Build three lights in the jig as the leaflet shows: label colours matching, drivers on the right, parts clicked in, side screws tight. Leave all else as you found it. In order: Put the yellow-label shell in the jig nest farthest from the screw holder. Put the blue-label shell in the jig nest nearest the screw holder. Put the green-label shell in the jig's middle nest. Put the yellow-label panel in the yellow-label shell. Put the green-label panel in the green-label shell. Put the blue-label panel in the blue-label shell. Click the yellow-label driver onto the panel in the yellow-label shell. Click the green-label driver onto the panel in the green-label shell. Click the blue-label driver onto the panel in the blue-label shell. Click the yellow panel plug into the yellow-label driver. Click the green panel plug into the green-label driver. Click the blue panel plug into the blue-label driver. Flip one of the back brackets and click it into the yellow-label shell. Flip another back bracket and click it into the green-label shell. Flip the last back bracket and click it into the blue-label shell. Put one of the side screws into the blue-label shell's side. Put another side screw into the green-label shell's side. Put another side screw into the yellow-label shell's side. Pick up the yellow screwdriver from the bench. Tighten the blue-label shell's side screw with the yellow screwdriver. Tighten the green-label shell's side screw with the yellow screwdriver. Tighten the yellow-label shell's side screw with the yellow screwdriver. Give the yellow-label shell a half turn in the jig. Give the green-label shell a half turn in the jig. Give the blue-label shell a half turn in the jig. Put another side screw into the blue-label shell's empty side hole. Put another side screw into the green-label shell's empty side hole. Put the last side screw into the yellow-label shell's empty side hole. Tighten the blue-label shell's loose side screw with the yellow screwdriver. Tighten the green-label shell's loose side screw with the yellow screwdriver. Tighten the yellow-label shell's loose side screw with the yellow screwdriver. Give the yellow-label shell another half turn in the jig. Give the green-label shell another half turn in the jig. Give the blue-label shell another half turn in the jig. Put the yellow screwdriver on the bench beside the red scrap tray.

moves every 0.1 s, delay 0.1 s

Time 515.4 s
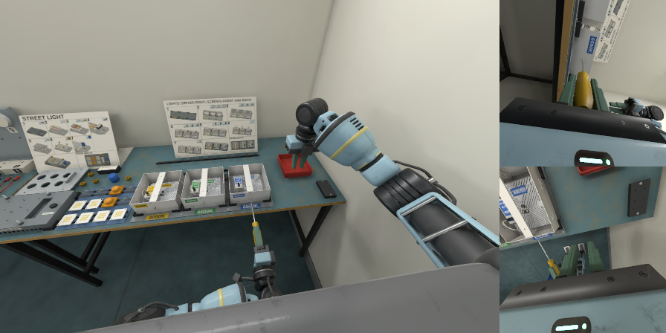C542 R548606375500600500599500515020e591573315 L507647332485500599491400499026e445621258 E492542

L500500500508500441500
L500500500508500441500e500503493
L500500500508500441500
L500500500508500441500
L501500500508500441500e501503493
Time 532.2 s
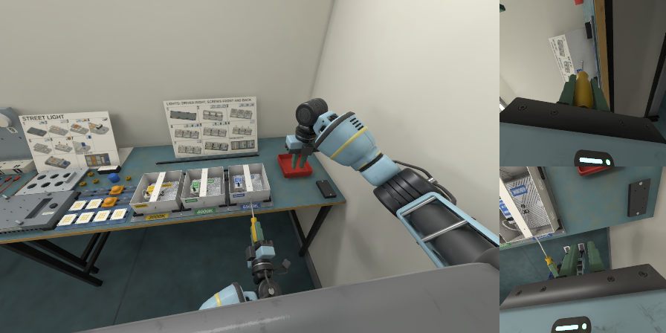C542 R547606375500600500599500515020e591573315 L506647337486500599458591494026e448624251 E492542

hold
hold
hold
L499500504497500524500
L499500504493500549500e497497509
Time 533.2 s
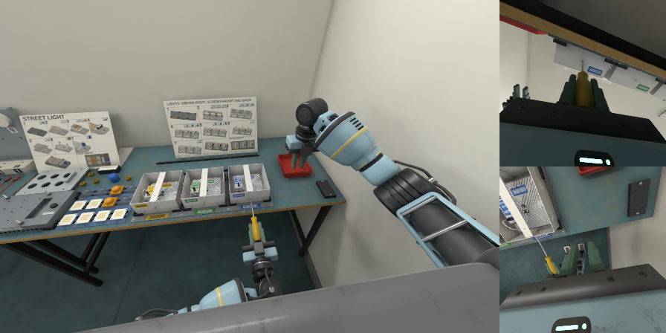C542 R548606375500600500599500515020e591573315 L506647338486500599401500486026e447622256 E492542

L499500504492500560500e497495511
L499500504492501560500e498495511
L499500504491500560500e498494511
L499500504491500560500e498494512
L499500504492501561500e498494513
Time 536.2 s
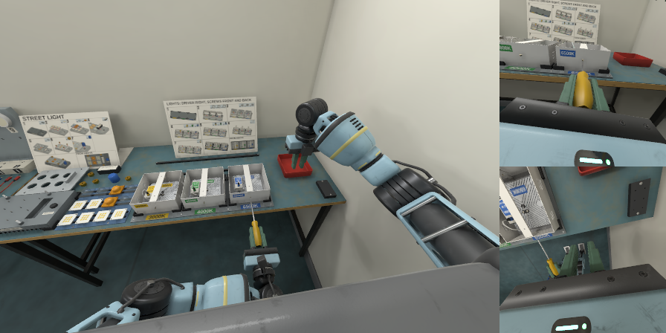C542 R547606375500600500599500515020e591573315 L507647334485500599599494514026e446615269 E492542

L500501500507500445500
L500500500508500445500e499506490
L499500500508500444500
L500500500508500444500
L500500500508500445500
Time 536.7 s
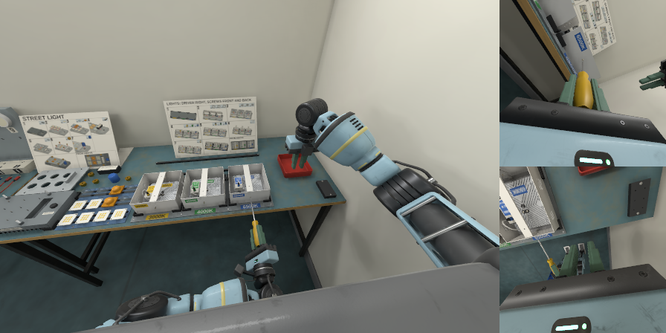C542 R547606375500600500599500515020e591573315 L506647334485500599544411507026e445619262 E492542

L500499500507500445500e500505492
L500500500507500444500
L500499500508500444500
L500500499508500444500e500504491
L500500500508500445500
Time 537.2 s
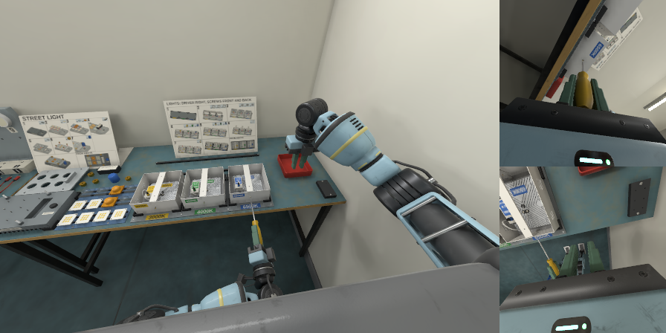C542 R547606375500600500599500515020e591573315 L507647334485500599454411494026e446621257 E492542

L500500500508501445500
L500500500507501444500e500503493
L500500500507500444500
L500499500508500444500
L501500499508500444500e502503493
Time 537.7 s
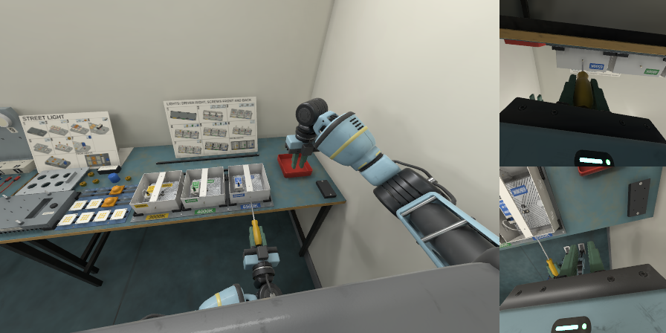C542 R547606375500600500599500515020e591573315 L507647334486501599401497486026e446623253 E492542

L500500500508500445500
L500500501507500446500
L500500500506500453500
L500499500505500462500e500500498
L500500500504500475500
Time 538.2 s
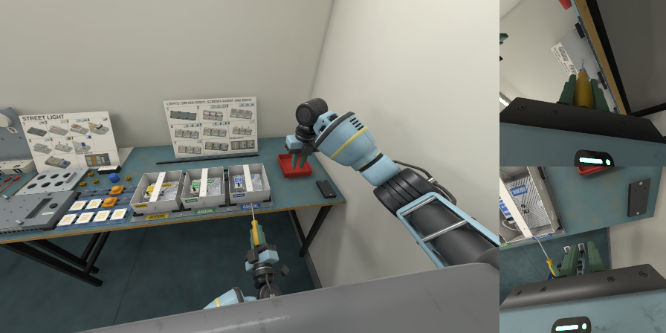C542 R547606375500600500599500515020e591573315 L507647334486501599441580491026e448624249 E492542

L499500500503500485500
L500501499501500493500
hold
L500500500500500499500
hold
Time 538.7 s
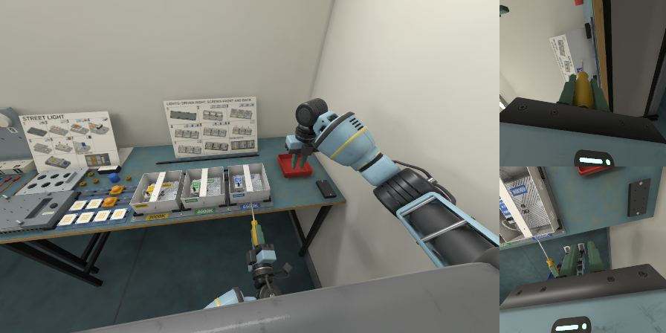C542 R547606375500600500599500515020e591573315 L506647334486500599459591494026e448624249 E492542

hold
L499499505
L498499510
L499499510
L499500507
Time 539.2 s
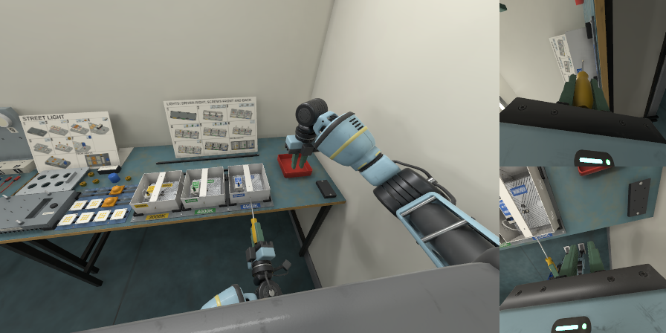C542 R547606375500600500599500515020e591573315 L506647336486500599459591494026e448624250 E492542

L499500506
L499500506
hold
hold
hold
L499500505496501525500
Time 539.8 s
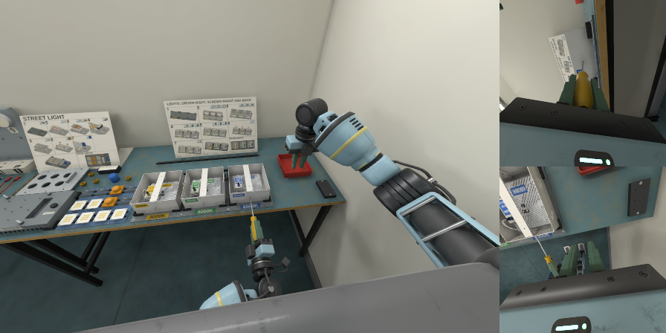C542 R547606375500600500599500515020e591573315 L506647338486500599459591494026e448624252 E492542

L499499505493501549500e496497509
L499500505492500559500e496496511
L500500505492500560500e497496510
L499500505492501560500e497496510
L499500505491501560500e496496510
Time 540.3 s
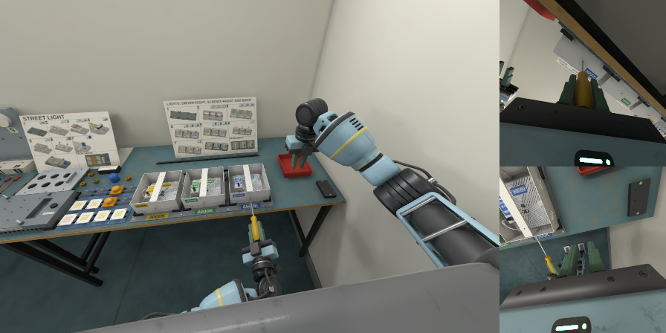C542 R547606375500600500599500515020e591573315 L506647338486500599407533486026e447623254 E492542

L499500505491500560500e497496511
L499500505492500561500e498496511
L499500504492500561500e497495511
L499500504491500560500e498494511
L499500504492500560500e498494512
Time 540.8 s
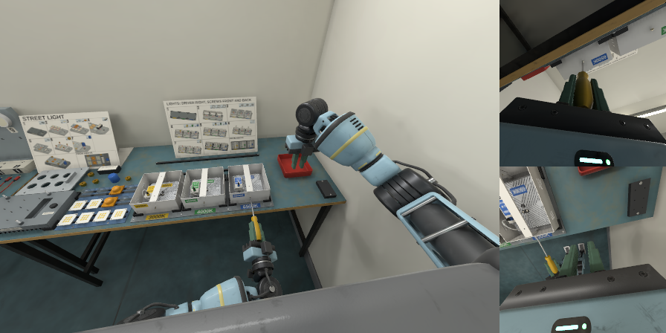C542 R547606375500600500599500515020e591573315 L506647338485500599430429490026e446621259 E492542

L499500504492500560500e498493512
L499500504492500560500e499493512
L499500504492500560500e499493512
L498500504492500560500e499492513
L498500504492500560500
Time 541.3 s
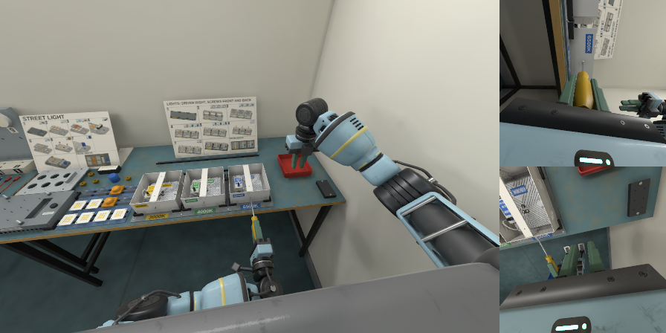C542 R547606375500600500599500515020e591573315 L506647338485500599532405505026e446618264 E492542

L499500504492500561500
L499500504492500561500
L499499504492500560500e501490516
L499499504492500560500e501488517
L499500504492501560500e502488515
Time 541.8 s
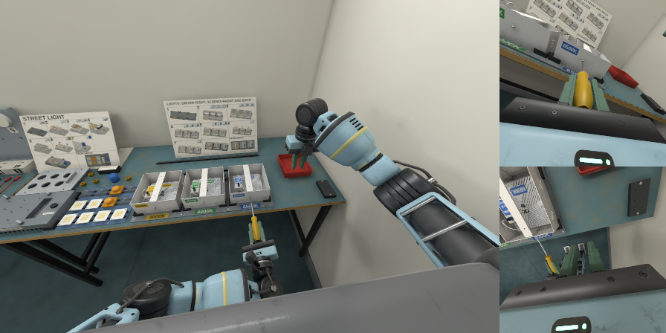C542 R547606375500600500599500515020e591573315 L506647338485500599599499515026e446613272 E492542

L499500504492501561500e502488514
L499500504492501560500e503488515
L499500504492501560500e504487515
L499499504492501560500e505486515
L499499503493501556500e505487513
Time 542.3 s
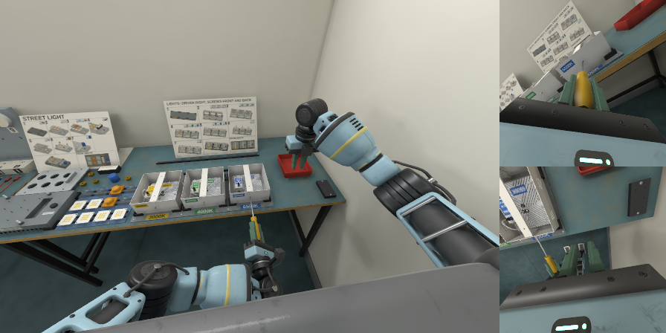C542 R547606375500600500599500515020e591573315 L506647338485500599553584508026e448608278 E492542

L500500500496501536500
L501500495499500510500
L502500490503500480500
L503500487506500456500
L502500491507500446500
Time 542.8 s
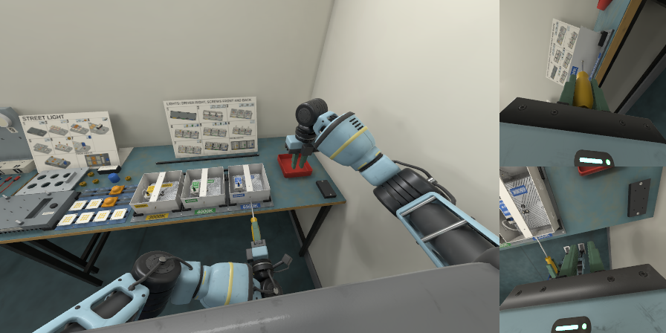C542 R547606375500600500599500515020e591573315 L506647336486500599516599503026e449606279 E492542

L500500497508500445500
L499500500508500445500e496510489
L500500500508500445500
L500500500508500445500
L500501499508500445500
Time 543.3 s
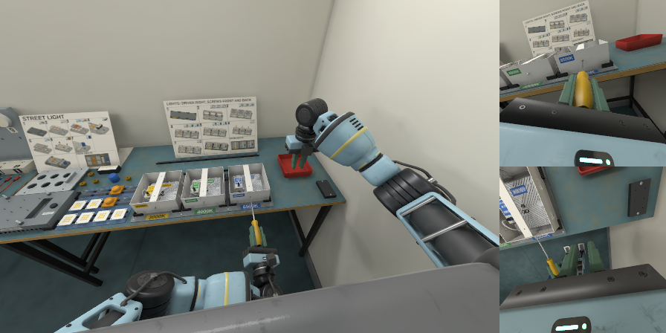C542 R547606375500600500599500515020e591573315 L506647334485500599592536514026e446612272 E492542

L500500500508500444500e498507489
L500500500507500444500
L500499500507500445500
L500500499508500445500
L500500500508500444500e499506491
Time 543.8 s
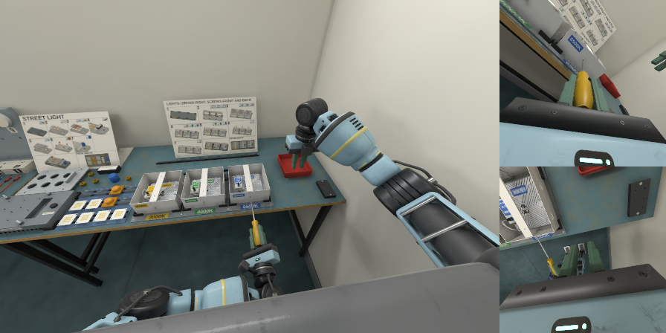C542 R547606375500600500599500515020e591573315 L506647334485501599577437512026e445617265 E492542

L500500500508500445500
L500499500508500445500
L500500500508500445500e500504491
L500500500507501444500
L500500500507501444500
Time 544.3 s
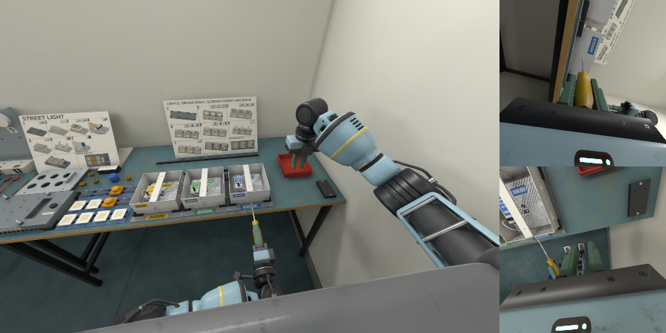C542 R547606375500600500599500515020e591573315 L506647334485500599484401498026e446620259 E492542

L500500500507500444500
L500499500508500445500e502503493
L500499500508500445500
L500500500507500444500
L500501499507500444500e502503493
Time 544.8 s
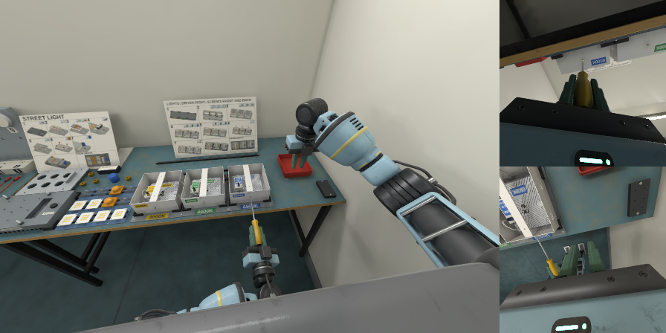C542 R547606375500600500599500515020e591573315 L506647334486500599404475487026e446623253 E492542

L500500500508500444500
L500500500508500445500
L500500500507500446500
L500500500506500453500e501501497
L500499500506500463500
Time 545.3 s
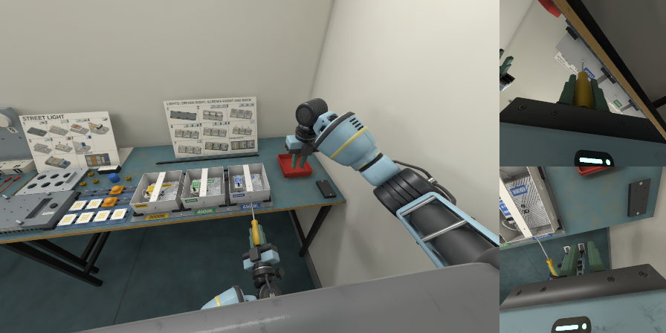C542 R547606375500600500599500515020e591573315 L506647334486501599423563489026e447624250 E492542

L500499500504500475500
L500500500502500484500
L500500500501500492500
hold
hold
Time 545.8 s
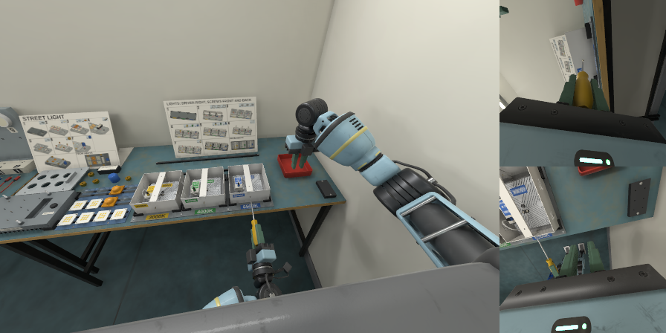C542 R547606375500600500599500515020e591573315 L506647334486500599458590494026e447624249 E492542

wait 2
L499500505
L498500510
L498500510
L499500507
L499500506
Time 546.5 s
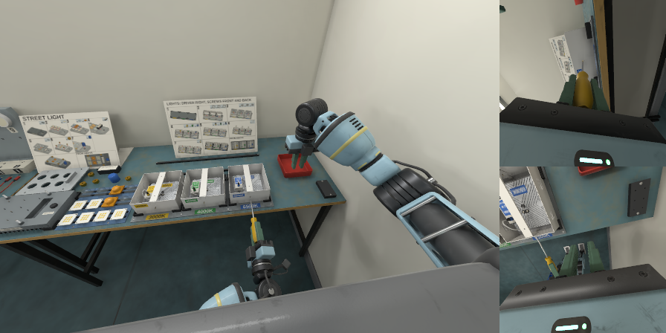C542 R547606375500600500599500515020e591573315 L506647337486500599457590494026e448624251 E492542

L499500506
hold
hold
hold
L499500504496500524500
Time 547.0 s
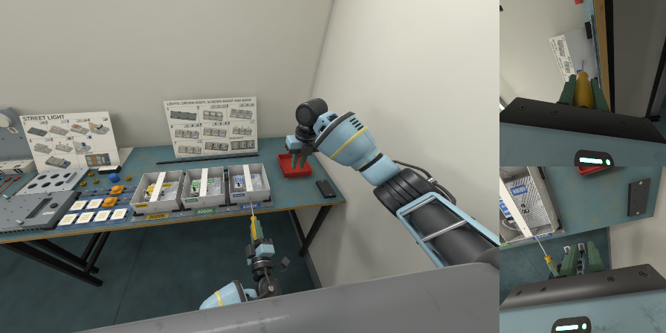C542 R547606375500600500599500515020e591573315 L506647339486500599457590494026e448623252 E492542

L499499504493500548500e497497509
L499500505492500558500e496496511
L499500505492501559500e496496510
L499500505492501559500e497496510
L499500505492500559500e497496510
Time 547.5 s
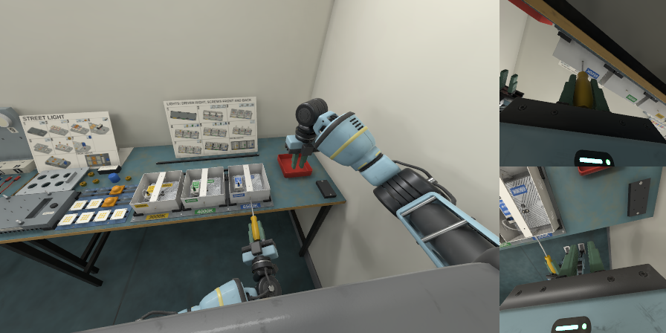C542 R547606375500600500599500515020e591573315 L506647339486500599404523486026e447622255 E492542

L499500505492500559500e497496511
L499500504492500559500e497495511
L499500504491500559500e497494511
L499500504492501559500
L499500504492501559500
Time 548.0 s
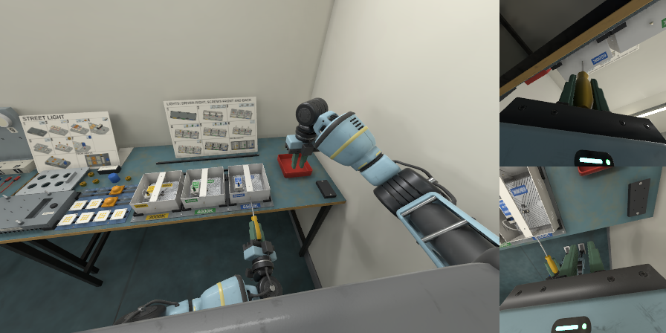C542 R547606375500600500599500515020e591573315 L506647339485500599444418492026e446620260 E492542

L499500504492500559500
L499500504492500559500e499493513
L499500503492500559500e499492515
L499500503492500559500
L499500503492500559500
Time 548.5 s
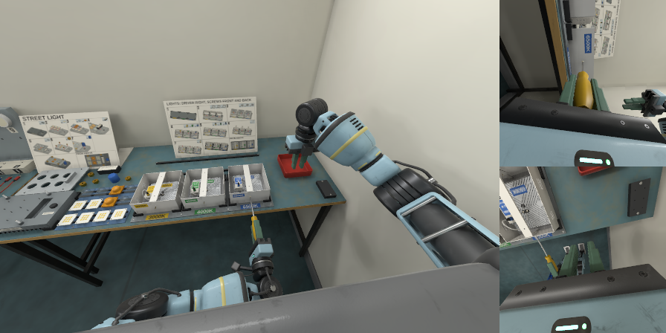C542 R547606375500600500599500515020e591573315 L506647338485500599547412507026e446617266 E492542

L499500502492500559500
L499500502492500560500e500490515
L499500502492500561500
L500500502492500557500
L500500498495500537500
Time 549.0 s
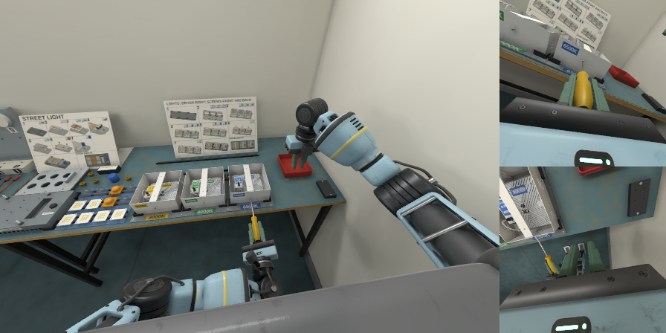C542 R547606375500600500599500515020e591573315 L506647338485500599598490515026e446613271 E492542

L500500493
L501501487
L502502484
L502501489500500501500
hold
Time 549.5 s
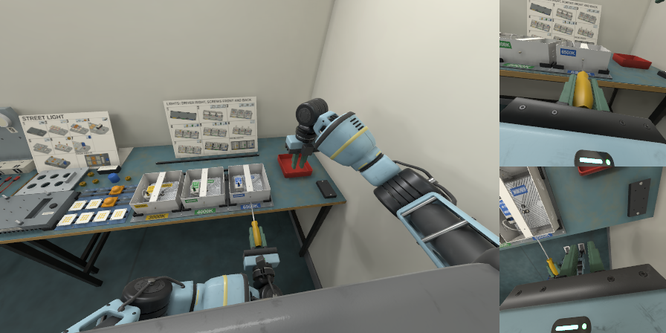C542 R548606375500600500599500515020e591573315 L506648333486500599598512514026e446613271 E492542

L500500500500500500500
hold
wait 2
L493500494500500501500
L485500487500500502500
L474500485500500503500e473499500
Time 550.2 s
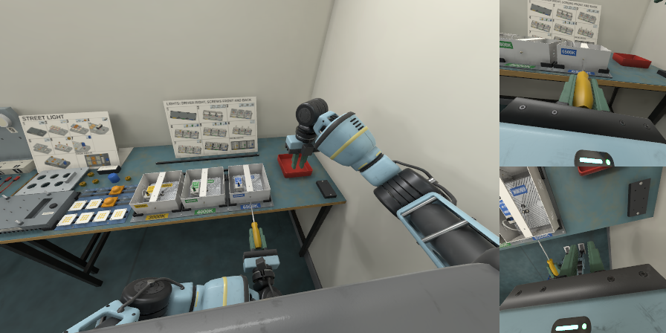C542 R547606375500600500599500515020e591573315 L504648331486500599598513514026e442614269 E492542

L463499485500500504500e464497501
L453499488500500503500e456495500
L448501489500500503500
L445499493500499503500
L445500496500499503500
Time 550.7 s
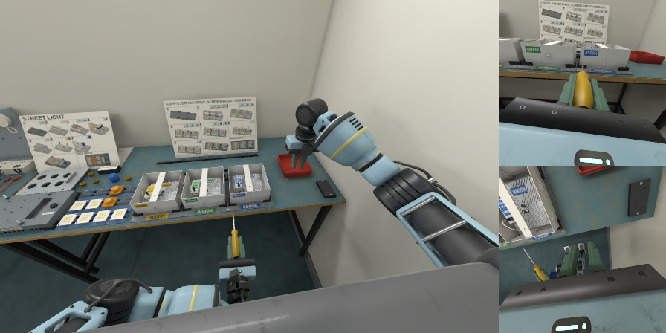C542 R547606375500600500599500515020e591573315 L482648324486500599597519514026e419612269 E492542

L449500500500500503500e458485497
L456500504500500503500
L467500508500500503500
L478499509500500503500
L489500506
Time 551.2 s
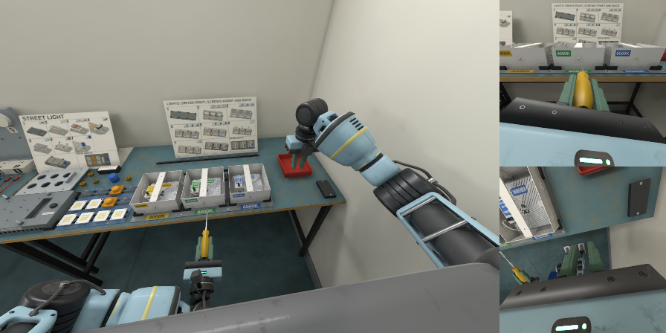C542 R547606375500600500599500515020e591573315 L460647325486500599596524514026e403605267 E492542

hold
hold
hold
hold
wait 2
L501499498503500477500
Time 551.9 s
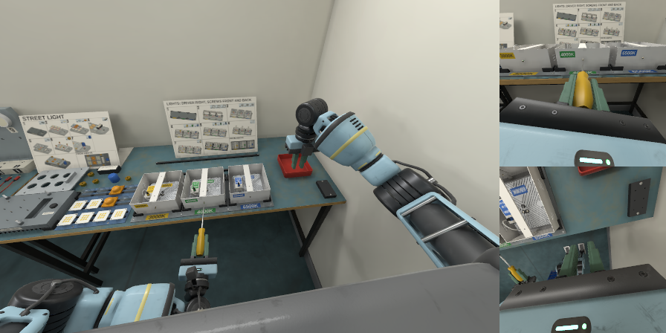C542 R547606375500600500599500515020e591573315 L457647326486500599596525514026e401604267 E492542

L502498497506500453500e497507488
L501498497507500444500
L500499499508500444500e497507486
L500500500508500444500
L500500501508500443500e498507487
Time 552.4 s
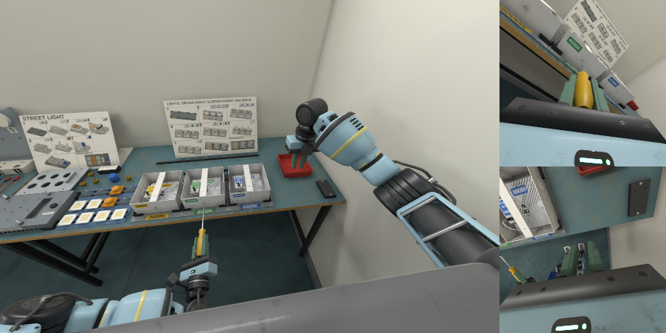C542 R547606375500600500599500515020e591573315 L457647325485500599574434511026e400608260 E492542

L500500500507500443500
L500500499507500443500e498506487
L499499500508500443500
L500500500508500444500e500505489
L500501500508500444500
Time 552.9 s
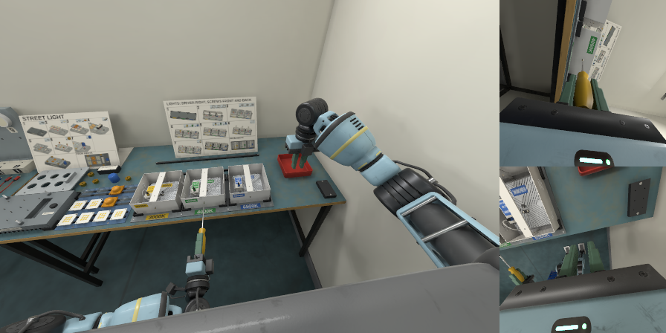C542 R547606375500600500599500515020e591573315 L457647325485500599487401499026e399611254 E492542

L500500500508500443500e500505489
L500500499508501443500
L500499500508501443500e500504490
L500500500507500443500
L500499500507500443500e501504491
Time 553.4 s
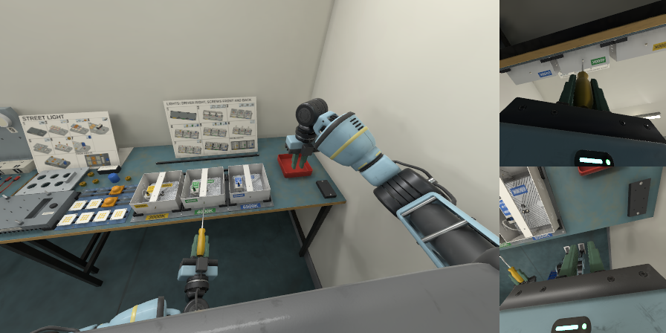C542 R547606375500600500599500515020e591573315 L457647325486500599408464487026e400614248 E492542

L500500499508500443500
L500500500508500445500e502503491
L500500500507500453500
L500500500505500463500
L500501499503501474500
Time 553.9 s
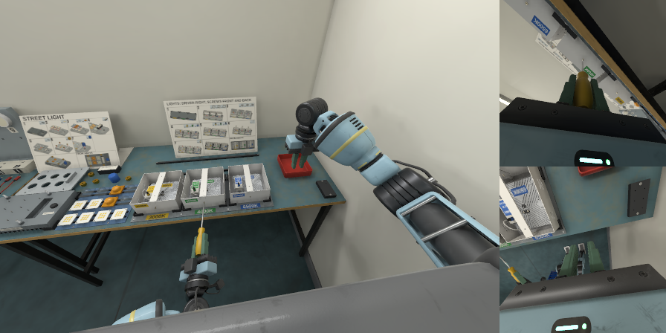C542 R547606375500600500599500515020e591573315 L457647325486500599422562489026e401617242 E492542

L500499500502500484500
L500500500501500493500e500500502
hold
L500500501500500500500
hold
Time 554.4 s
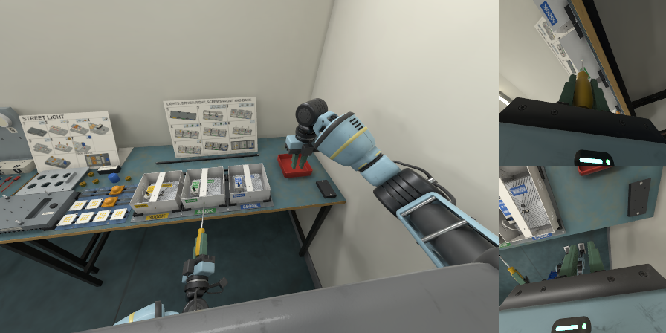C542 R547606375500600500599500515020e591573315 L457647325486500599432573490026e401617241 E492542

hold
hold
L499500504
L499500509
L499499510
L499500507
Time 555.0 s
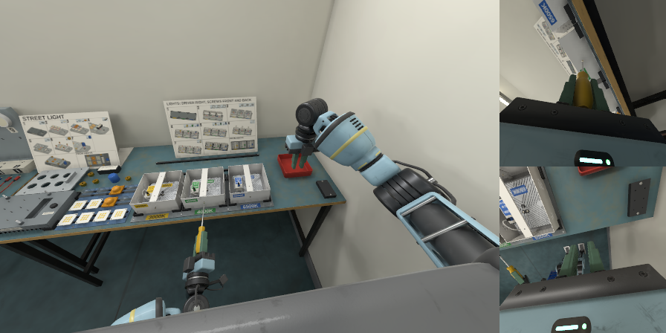C542 R547606375500600500599500515020e591573315 L457647328486500599432573490026e401617242 E492542

L499500506
L499500506
hold
L500500502
hold
hold
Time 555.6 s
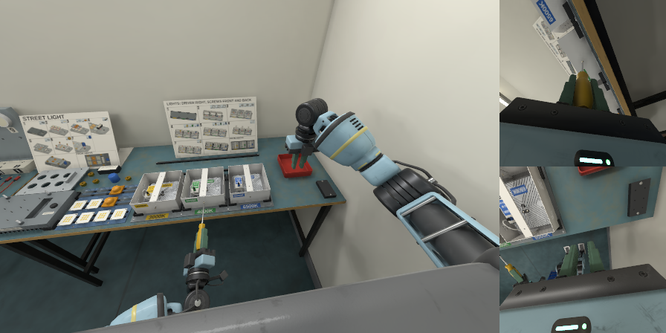C542 R547606375500600500599500515020e591573315 L457647330486500599432573490026e402616244 E492542

L499500503497501523500
L499500504493501547500e497494511
L500499504492500557500e497493515
L500499504492500558500e497494514
L500500504492501558500e497494512
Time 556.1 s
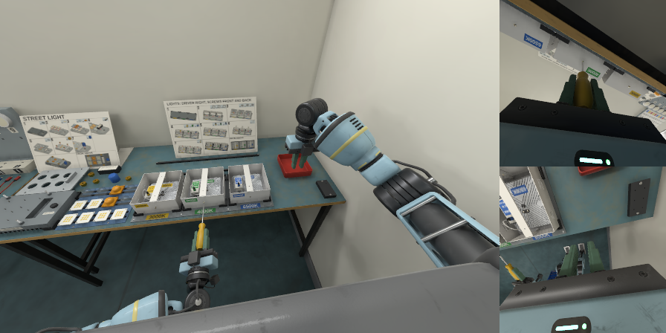C542 R547606375500600500599500515020e591573315 L456647330485501599402515485026e401615247 E492542

L499499504492501558500e497493513
L499499504492501558500e498492513
L500500504492501559500e499493513
L500499504492501558500e499493514
L500499504492501558500e499493515
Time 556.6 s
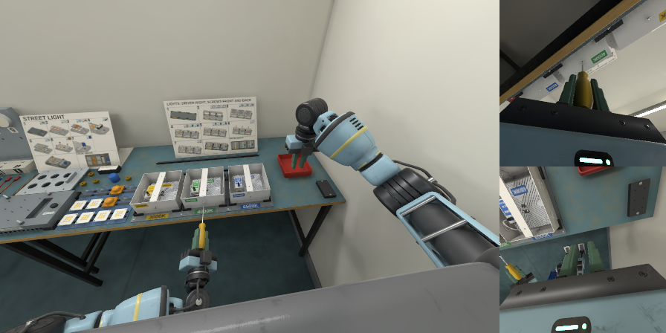C542 R547606375500600500599500515020e591573315 L456647331485501599441420492026e400612253 E492542

L500500504492501558500e500493514
L500500504492501558500e501492514
L500500504492501558500e500491515
L500500504492501559500e500491516
L500500504492501558500e501491516
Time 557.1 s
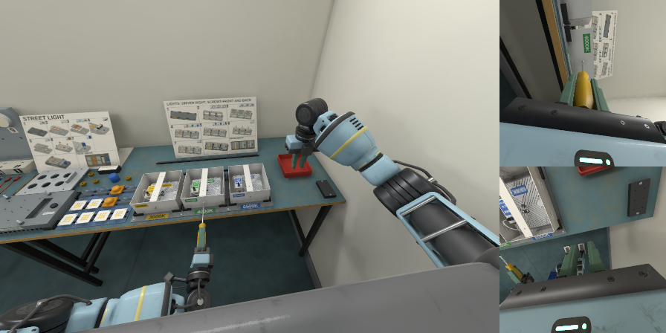C542 R547606375500600500599500515020e591573315 L456647330485500599542410507026e400608260 E492542

L500499504492501558500e501490516
L500499504492501558500e502489516
L500500504492501558500e503489516
L500500504492501558500e503489517
L500500504492501558500e504488518
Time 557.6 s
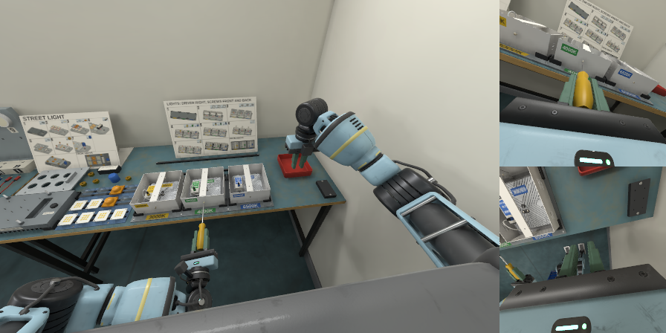C542 R547606375500600500599500515020e591573315 L456647331485500599599495515026e402604268 E492542

L500500504492501558500e505488518
L499499503492501558500e506486518
L499500503492501559500
L500500503492501559500
L500500503492501558500e511486519
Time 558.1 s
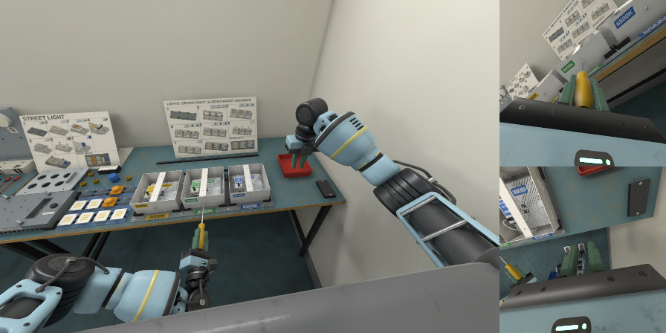C542 R547606375500600500599500515020e591573315 L456647331486500599540591506026e406597278 E492542

L500499503493501554500
L500499499495501535500
L501500495499501509500e497504496
L503501489503500479500e483523471
L504501487506500456500e477535452
